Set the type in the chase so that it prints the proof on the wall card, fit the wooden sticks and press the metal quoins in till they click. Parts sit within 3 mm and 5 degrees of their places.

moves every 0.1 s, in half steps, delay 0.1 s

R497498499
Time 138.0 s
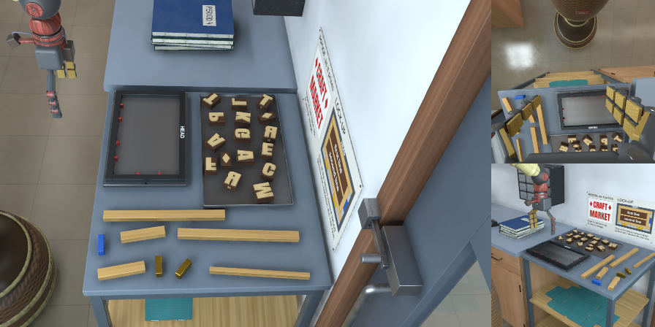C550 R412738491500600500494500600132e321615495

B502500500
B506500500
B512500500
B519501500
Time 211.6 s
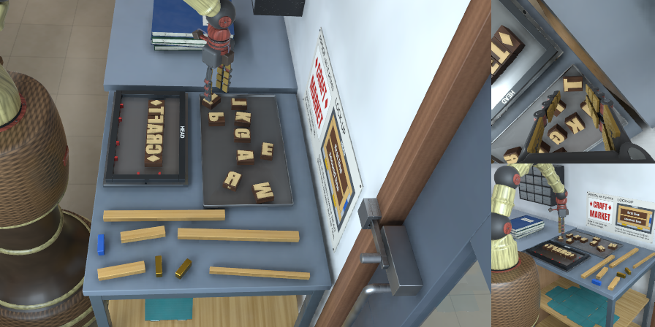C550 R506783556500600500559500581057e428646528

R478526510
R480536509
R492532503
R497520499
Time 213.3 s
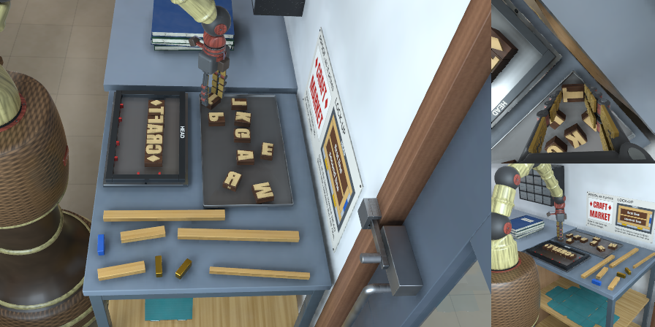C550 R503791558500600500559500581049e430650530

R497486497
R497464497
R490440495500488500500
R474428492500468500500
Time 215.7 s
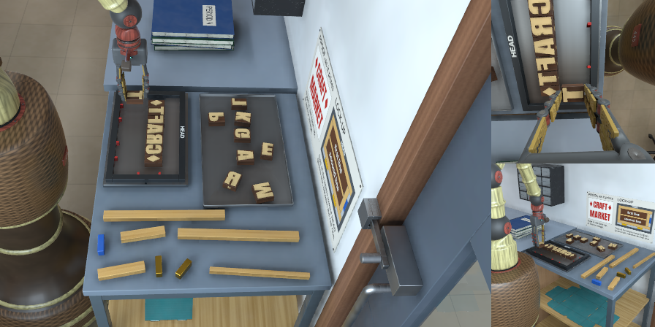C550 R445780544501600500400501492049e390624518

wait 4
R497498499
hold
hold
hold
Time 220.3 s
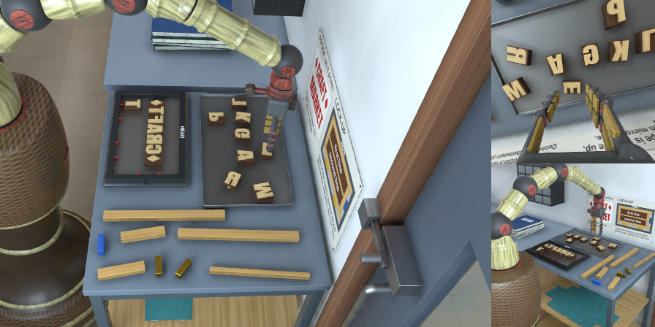C550 R548782509499600500511500599057e452668505

R503500497
R499498498499500498500
hold
hold
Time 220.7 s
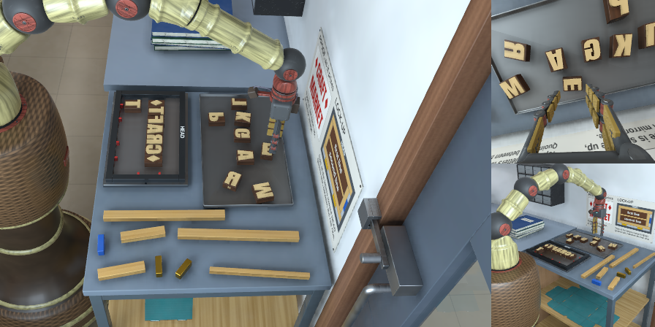C550 R550783508500600500511500599057e453670504

R485512499500498500500
R476528498500496500500
R478536499
R491532499
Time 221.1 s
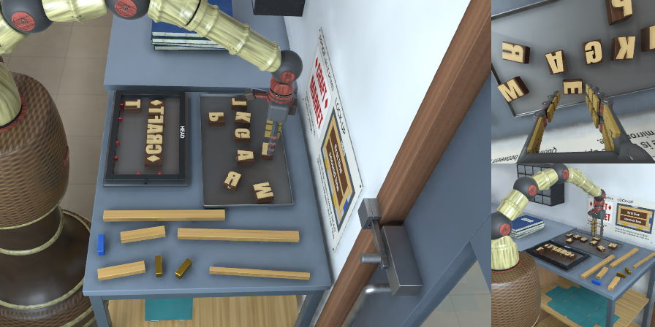C550 R548787508500600500510500600057e452670505

R497518499
hold
hold
hold
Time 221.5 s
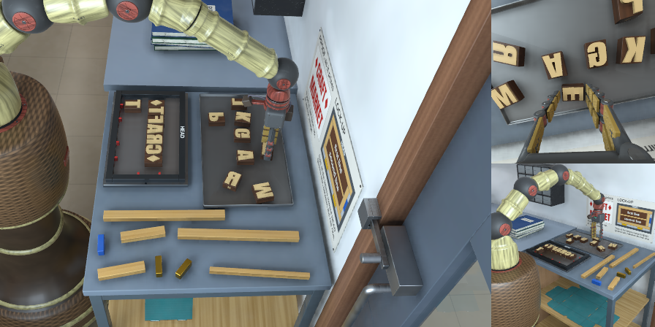C550 R547792508500600500509500600057e453672505

hold
R497498499
R497498499500500500483
hold
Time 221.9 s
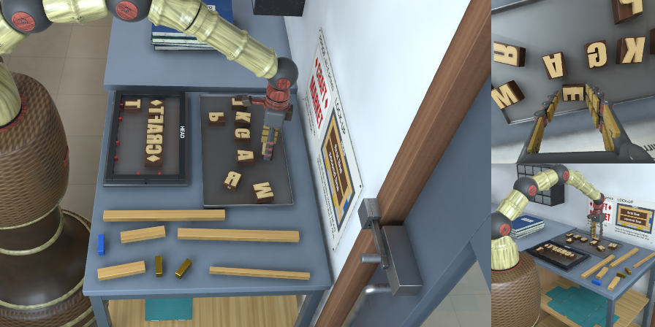C550 R547791508500600500509500600057e453672505

hold
hold
hold
hold
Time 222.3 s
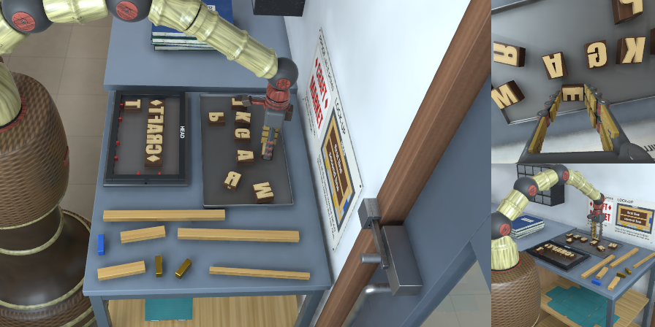C550 R547791508500600500509500600049e453672505

hold
hold
R497484499
R497464499
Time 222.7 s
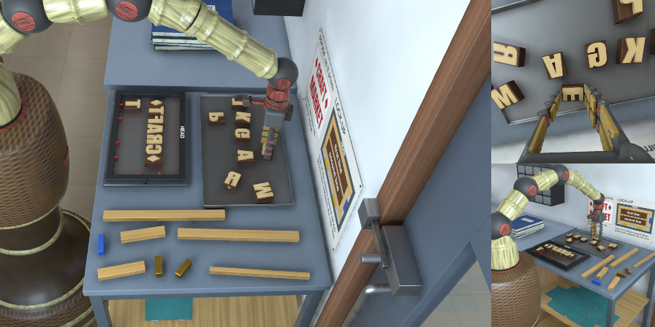C550 R547791508500600500509500600049e453672505

R489438500500494500500
R472420504500486500500
R443426512500472500500
R406452521500452500500
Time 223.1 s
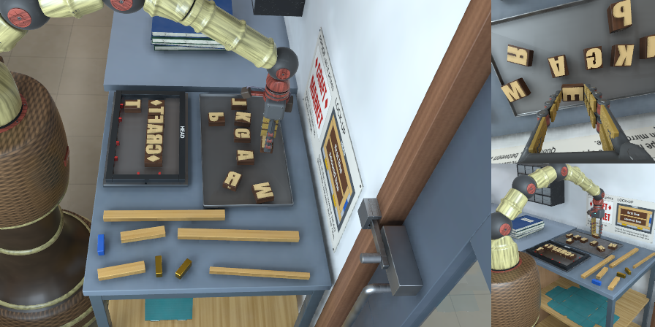C550 R544779509501600500502500600049e446660505

R379480529501438502500
R369492530501432502500
R369496532499430503500
R369500530499430503500
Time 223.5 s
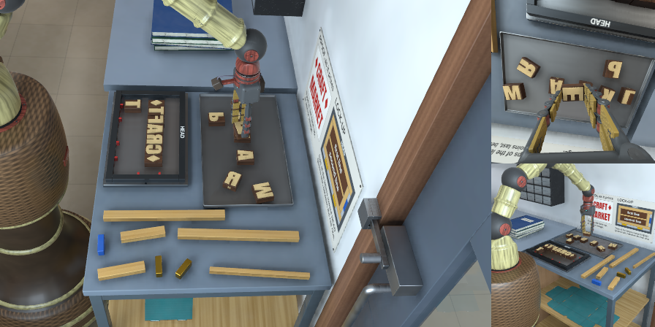C550 R523775514501600500465500594049e433647507

R369500530499430503500
R369498530501430504500
R369496530501430504500
R369496530501430502500
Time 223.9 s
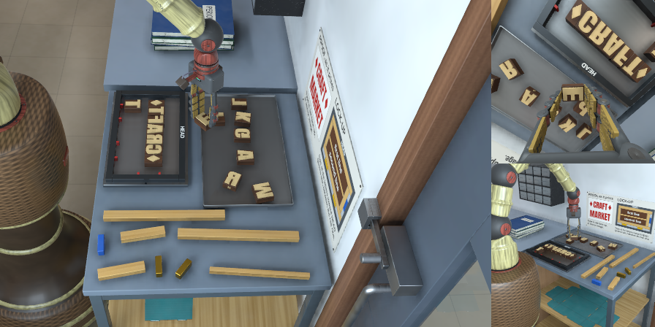C550 R496775521501600500424501565049e417635510

R369498530501430502500
R369498530499430503500
R374502528499436503500
R386506526501446502500
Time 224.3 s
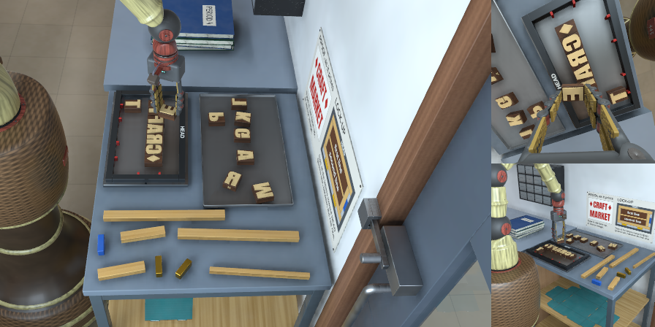C550 R469775527501600499402501521049e400627512

R404512522501464504500
R425516516501480504500
R448518510
R469512507
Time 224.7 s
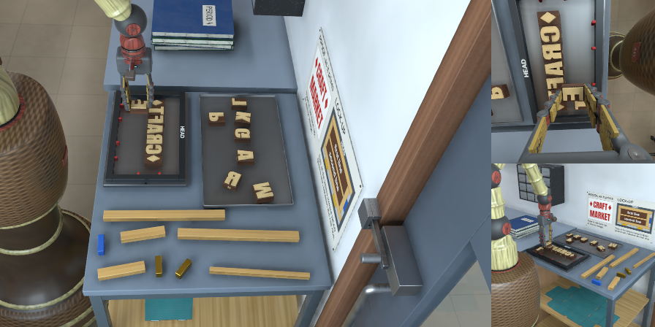C550 R447778532500600499400500492049e389624513

R482506502
R487500500
hold
R496498499
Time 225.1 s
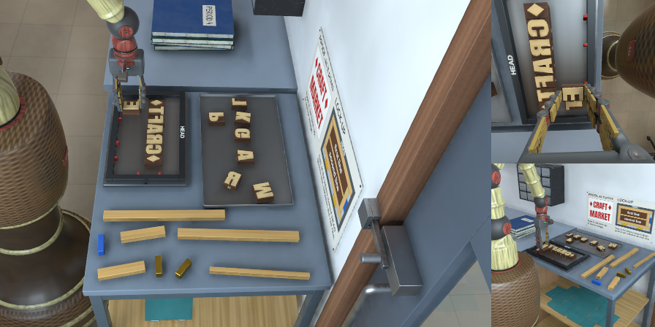C550 R444780533500600500400500492049e388624514

hold
R499498498
hold
hold
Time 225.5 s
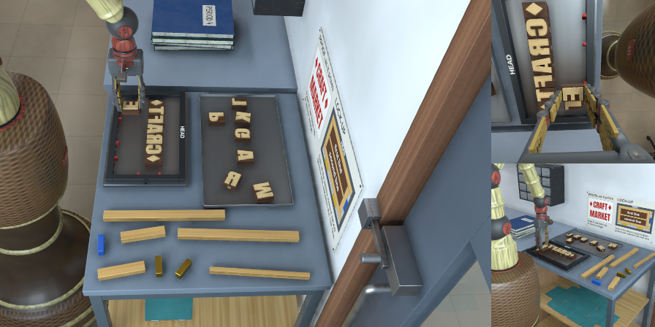C550 R444780533500600500400500492049e388624514

hold
R497518499500498500500
R500536500
R501542504
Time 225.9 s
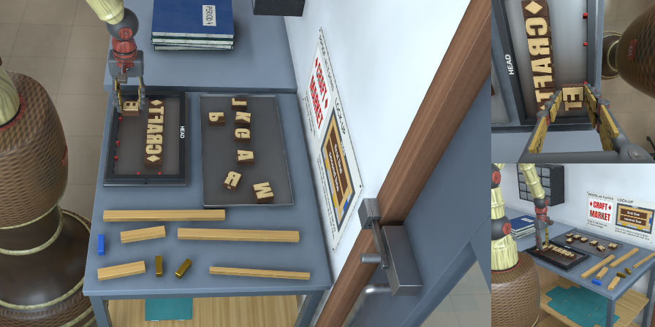C550 R444783533499600500400499491049e389624514

R505528507501500497500
R499514504
hold
hold
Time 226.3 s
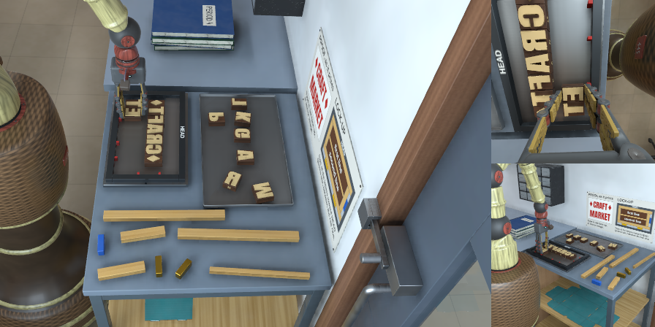C550 R445789535500600500400500491049e395628516

hold
R499498498500500500510
R499498498500500500508
hold
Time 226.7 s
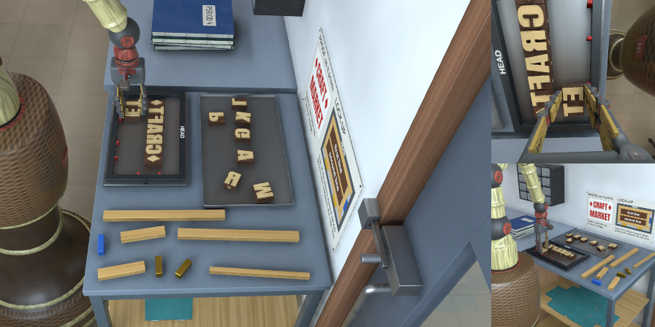C550 R445789535500600500400500491049e395628516

hold
hold
hold
R497492497
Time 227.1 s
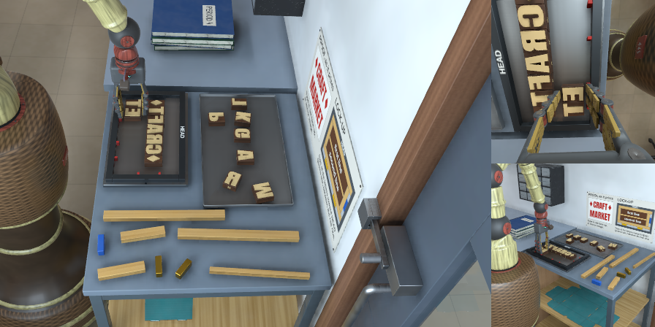C550 R445789535500600500400500491057e395628516

R497474497
R504454499
R533444503500502500500
R568446505500506500500
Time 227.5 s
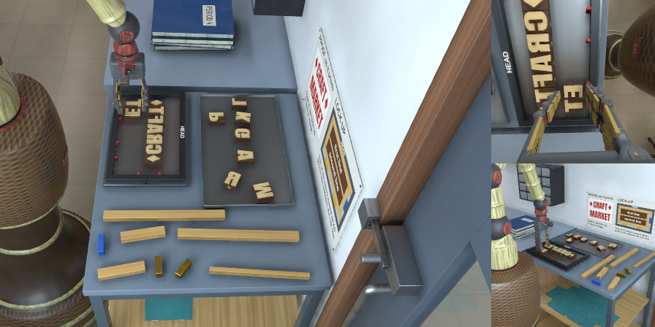C550 R447782535501600500400501492057e391625515

R605466507501508502500
R627486509500508500500
R634498511500510500500
R634496511499510498500
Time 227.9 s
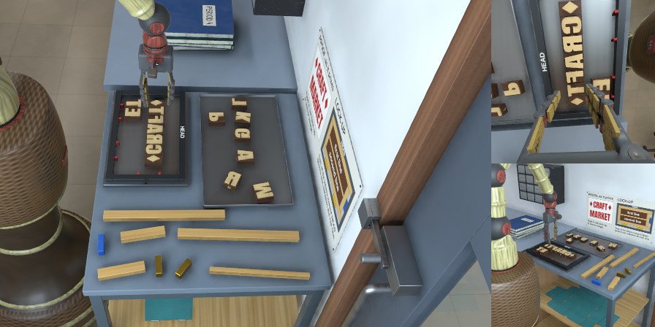C550 R468778537500600500400500497057e400627516

R631496510499510498500
R631494508501510497500
R631496510501510497500
R631498510501510497500
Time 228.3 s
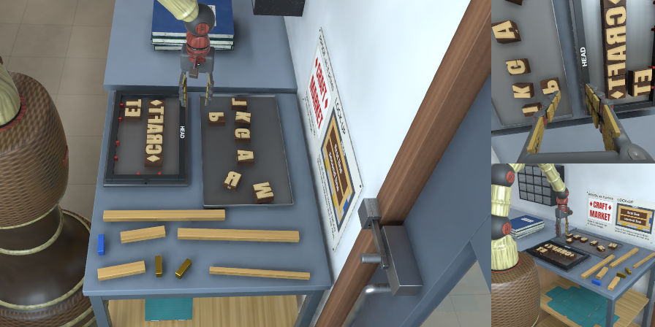C550 R495778539499600500400499504057e417636518

R623504511499508498500
R612510509499506496500
R587516507
R563520505
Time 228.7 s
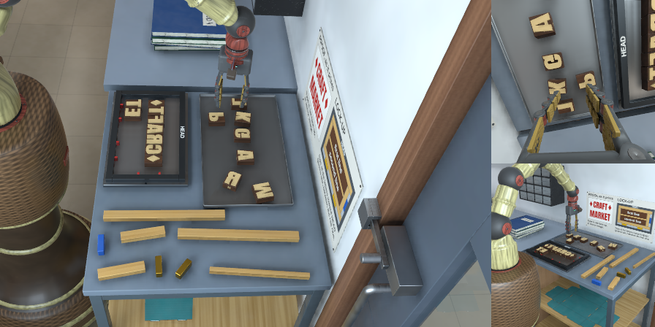C550 R520780542499600499400499509057e433649521

R539516501
R521510499
R510502498
R504500499
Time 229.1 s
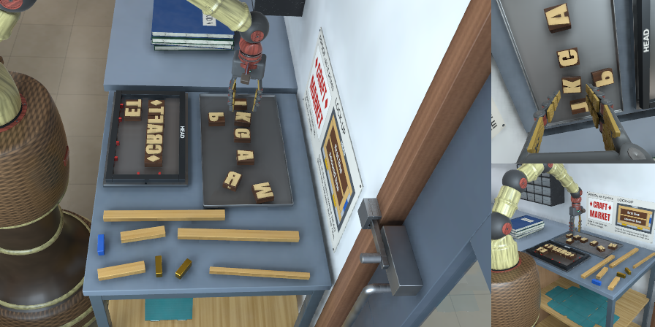C550 R528783542499600499400500509057e440656522

R502498499
hold
hold
hold
R497512486
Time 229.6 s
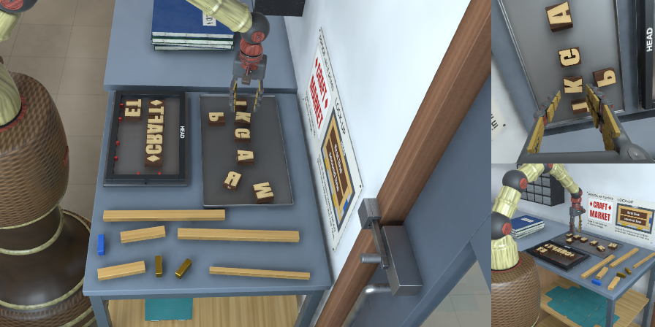C550 R529784543500600499400500509057e441657522

R496528478
R495538481
R499532492502498499500
R497518499
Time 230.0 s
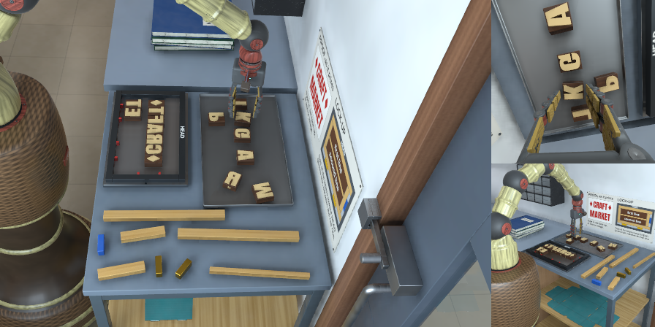C550 R528789540500600500400500509057e442660521

hold
hold
hold
R499496498500500500483
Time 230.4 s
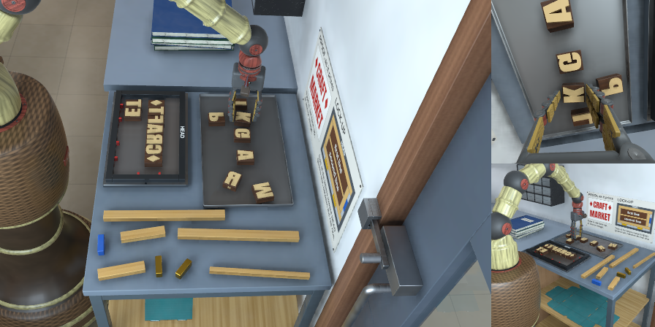C550 R528791540500600500400500508057e443661521

hold
hold
R497496499
hold
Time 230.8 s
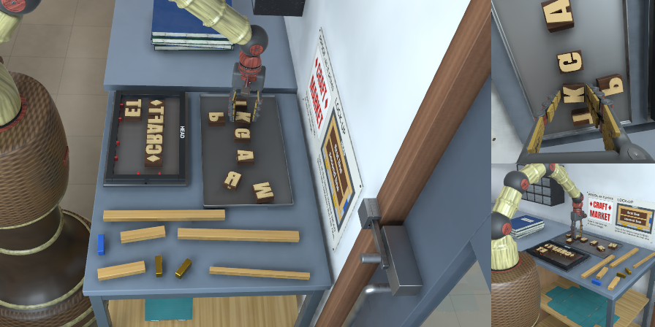C550 R529791540500600500400500508055e443661521

hold
hold
hold
R497492497
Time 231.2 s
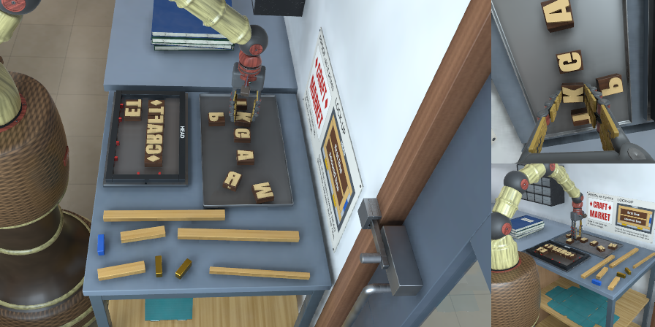C550 R528791540500600500400500508049e443661521

R497476497
R495454498500504500500
R483432495500516500500
R469424492500532500500
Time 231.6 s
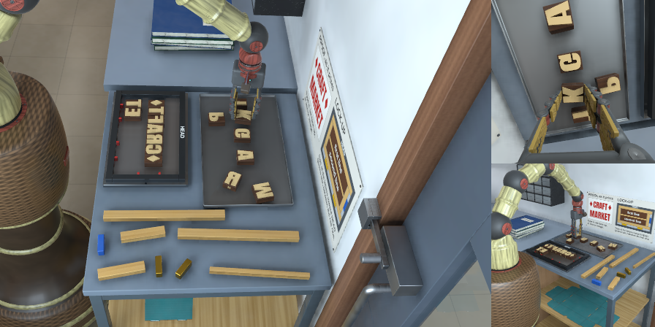C550 R528787540500600500400500509049e441658520

R452440490500554500500
R438468486501570502500
R431490485501578502500
R431496485501578502500
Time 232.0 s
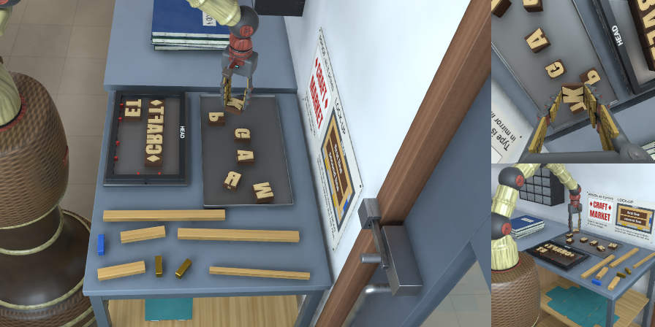C550 R520776538501600500410501543049e432648519

R431498487501578502500
R431498487501578502500
R431496485501580502500
R431496485500580500500
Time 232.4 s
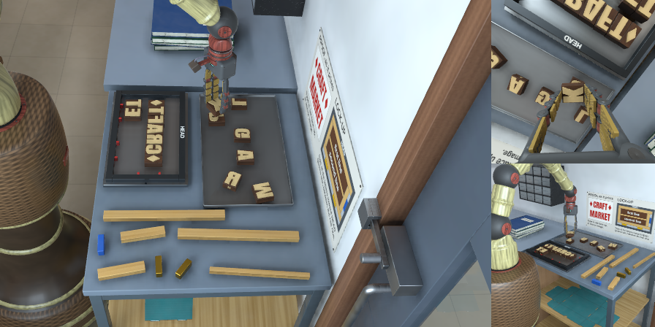C550 R504776535501600500453500588049e422639516

R431496485500580500500
R431496485501578502500
R431496485501578502500
R431498485501580502500
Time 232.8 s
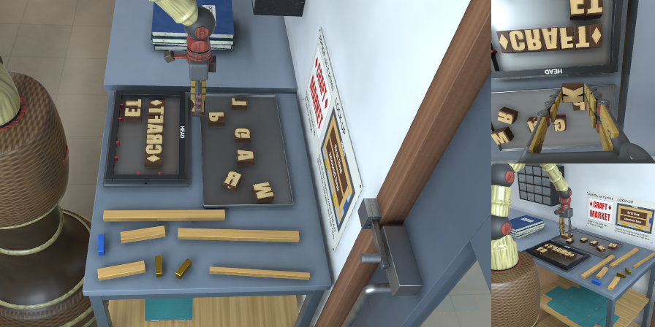C550 R490776532501600500508500600049e413633515

R431498485501580502500
R431496485501578502500
R431496485501578502500
R431498487501580502500
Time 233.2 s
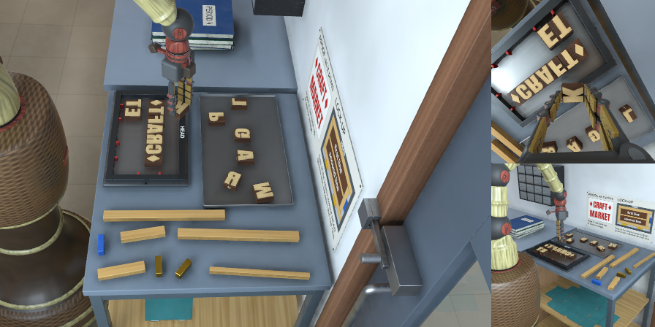C550 R478776530500600500554500584049e406630513

R431498487500580500500
R429498485500578500500
R424502483501572502500
R421508482501564502500
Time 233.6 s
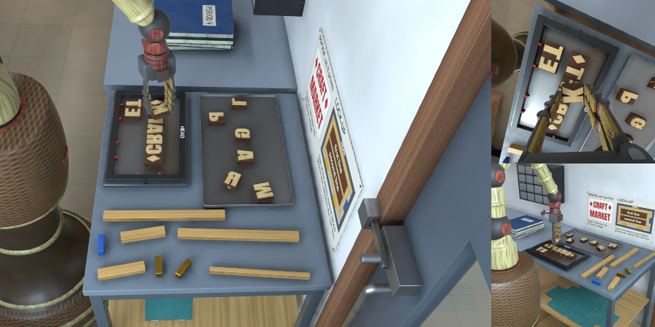C550 R464776527501600500591499541049e397626512

R428514483501544502500
R440514488500522500500
R459510492
R475506494
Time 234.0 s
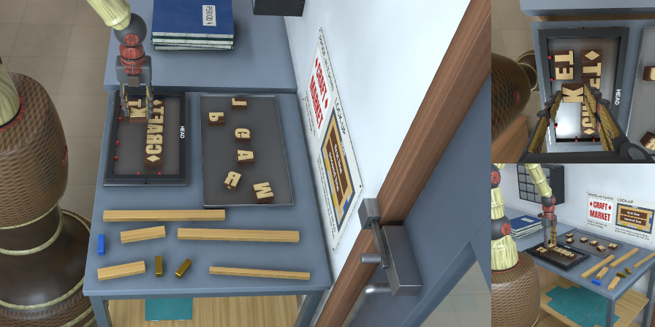C550 R449779524501600500600499509049e389624510

R488502496
R492500496
hold
hold
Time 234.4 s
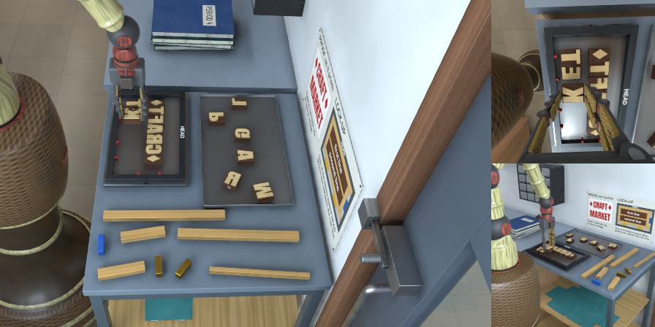C550 R446780524500600500600500509049e388624510

hold
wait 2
R497510499500502500500
R497524497
R495532498500502500500
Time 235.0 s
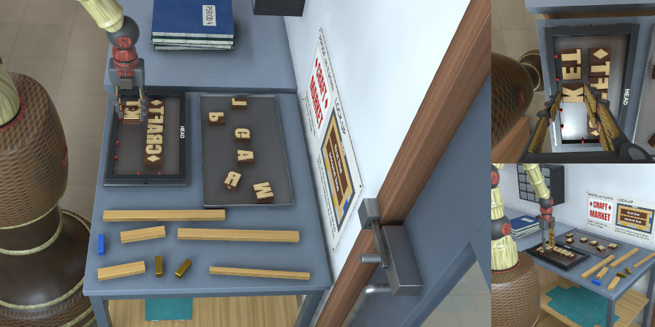C550 R446782524500600500600500508049e391625510

R496530499500502500500
R494524500
R494516502
R496506501
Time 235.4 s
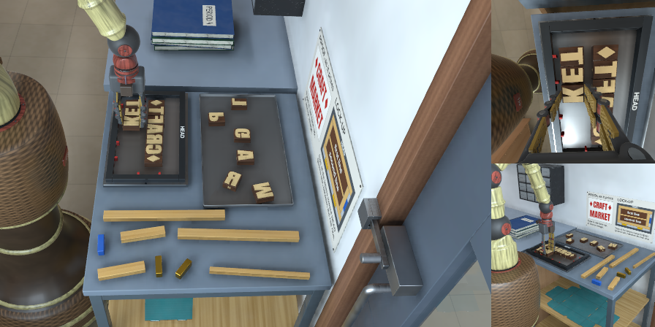C550 R445788524499600500600501507049e394627511

hold
hold
hold
hold
R499500496
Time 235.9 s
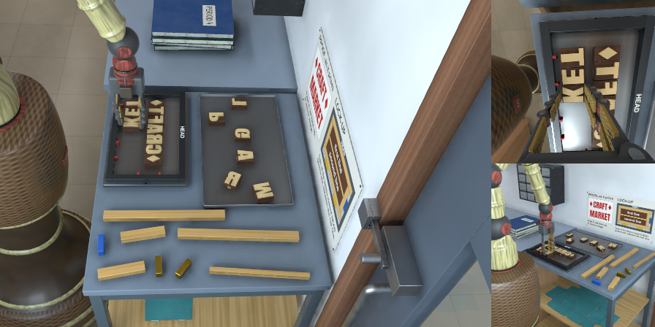C550 R445789524500600500600500508049e395628512

hold
hold
R499500498500500500510
R499500498500500500508
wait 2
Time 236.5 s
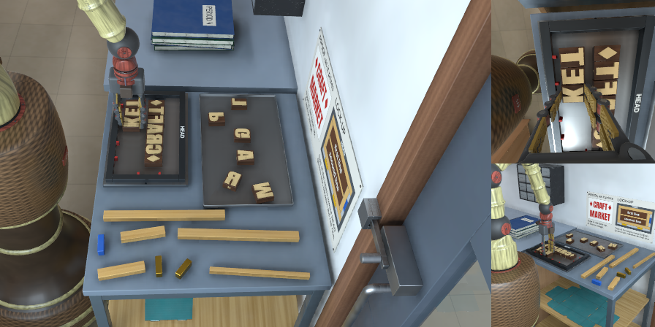C550 R445789524500600500600500508049e395628512

hold
hold
R497484497
R497466497
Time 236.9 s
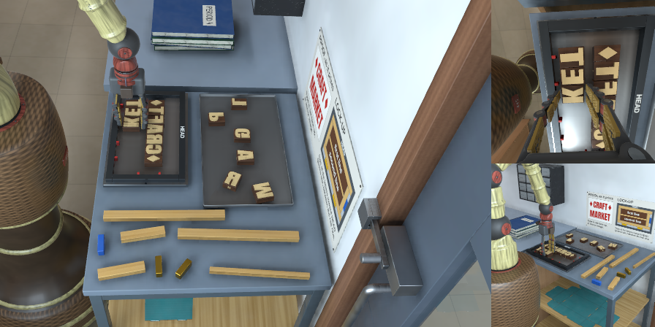C550 R445789524500600500600500508057e395628512

R511448490500494500500
R534440477500484500500
R564450460500470500500
R592474443500458500500
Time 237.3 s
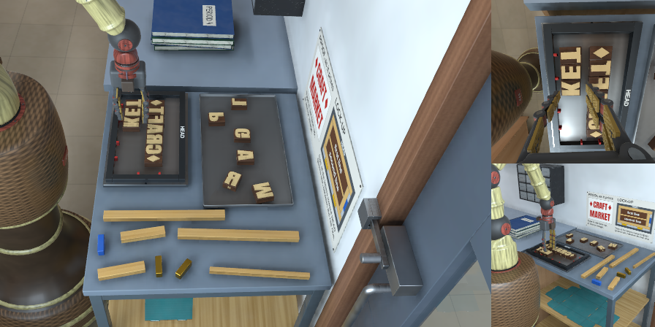C550 R448781522500600500599500513057e390624509

R608494433498450501500
R613498431498448501500
R612496432499448498500
R607496432499448498500
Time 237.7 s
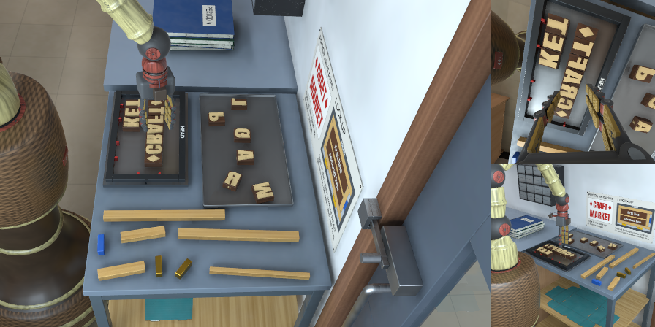C550 R469778510499600500590501544057e402628505

R606496430499448498500
R611496430499448498500
R612496432499448496500
R610498433497448497500
